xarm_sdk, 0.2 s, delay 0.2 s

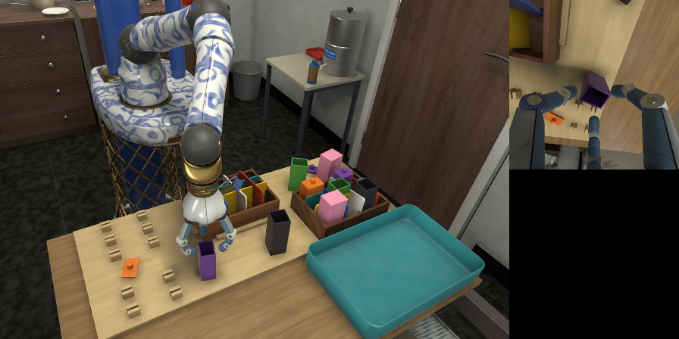R 628 -45 119, 4 0 -100, 96 -28 4, 59, tips 0 -37 147, 33 18 147, -33 19 146. Base. Camera 1154 -259 758, -67 42 -61, 49 87 6
arm.set_servo_cartesian([628.4, -45.4, 119.4, 177.8, -0.4, 73.9])
arm.set_gripper_position(351)
arm.move_thumb(0.0, -36.9, 146.6)
arm.move_index(32.6, 18.4, 146.6)
arm.move_middle(-32.6, 18.8, 146.3)
base.move(0.0, 0.0, 0.0)

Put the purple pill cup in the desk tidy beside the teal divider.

arm.set_servo_cartesian([627.7, -46.1, 99.1, 179.8, -0.2, 73.9])
arm.set_gripper_position(350)
arm.move_thumb(0.0, -36.1, 145.9)
arm.move_index(33.0, 18.5, 146.5)
arm.move_middle(-32.7, 18.9, 146.2)
base.move(-0.1, 0.1, 0.0)
